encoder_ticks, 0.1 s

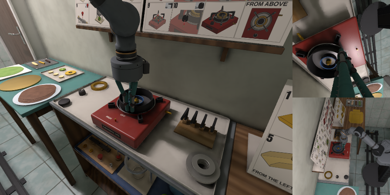R joints -44 71 54 83 -12 49 29, 563 -85 102, 1 1 -100, -94 -34 -1, 7. Torso joints 831. Base. Camera 250 -372 434, 69 46 -56, 56 -83 0
1546,2857,2667,2997,1915,2607,2381,7,831,0,0,2048

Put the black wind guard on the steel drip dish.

1548,2855,2668,2996,1913,2611,2380,0,831,0,0,2048
